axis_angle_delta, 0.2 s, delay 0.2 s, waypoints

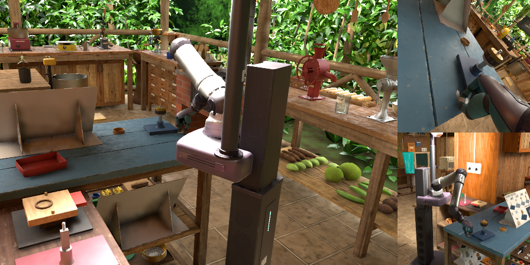R 491 -330 16, 0 0 -100, 93 37 0, 0, tips 15 38 124, 16 55 125, 6 44 68, -10 40 60, -21 40 54. Base. Camera -553 1037 626, 53 -78 -34, -81 -58 5

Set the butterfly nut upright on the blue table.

position: -0.2 0.5 1.0; rotation: -0.26 0.72 0.65 0.5; thumb: 0.2 1.6 -0.6; index: 0.3 -1.5 -0.7; middle: 0.0 0.0 -0.4; ring: 0.0 0.1 -0.3; little: 0.0 0.1 -0.3
base: 0.0 0.0 0.0
